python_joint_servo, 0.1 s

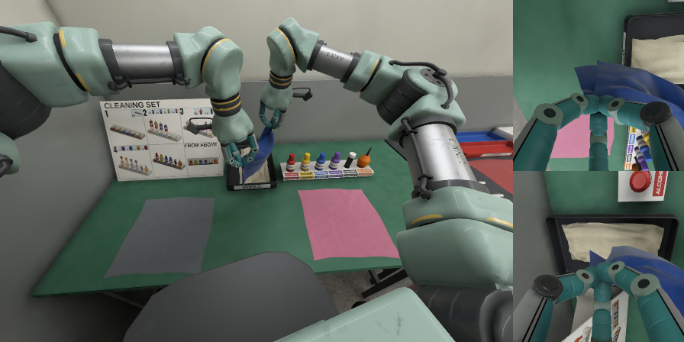R joints 107 38 -88 86 -129 113 57, 604 -235 222, 30 -2 -95, -66 72 -22, 0, tips 0 -5 146, 8 0 147, -3 7 145. L joints 117 3 -99 86 -92 94 65, 461 -90 206, 3 -12 -99, 97 25 0, 0, tips 0 7 144, 5 -2 145, -9 -5 144. Torso joints 266. Base. Head -17 43. Camera 106 -26 506, 70 -22 -69, -30 -96 0
right.servo_j([1.867, 0.659, -1.535, 1.506, -2.246, 1.977, 0.993])
right.gripper.move(0.000)
right.move_thumb(0.000, -0.005, 0.146)
right.move_index(0.008, 0.000, 0.147)
right.move_middle(-0.003, 0.007, 0.145)
left.servo_j([2.035, 0.057, -1.722, 1.494, -1.601, 1.639, 1.141])
left.gripper.move(0.000)
left.move_thumb(0.000, 0.007, 0.144)
left.move_index(0.005, -0.002, 0.145)
left.move_middle(-0.009, -0.005, 0.144)
torso.move(0.266)
base.move(0.000, 0.000, 0.000)
head.move(-0.300, 0.750)

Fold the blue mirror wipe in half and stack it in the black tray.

right.servo_j([1.884, 0.685, -1.535, 1.602, -2.248, 2.067, 1.146])
right.gripper.move(0.036)
right.move_thumb(0.000, 0.020, 0.129)
right.move_index(-0.027, -0.015, 0.117)
right.move_middle(0.025, -0.014, 0.119)
left.servo_j([2.049, 0.093, -1.735, 1.557, -1.597, 1.657, 1.019])
left.move_thumb(0.000, 0.000, 0.141)
left.move_index(-0.008, 0.005, 0.137)
left.move_middle(0.002, 0.001, 0.137)
head.move(-0.302, 0.750)
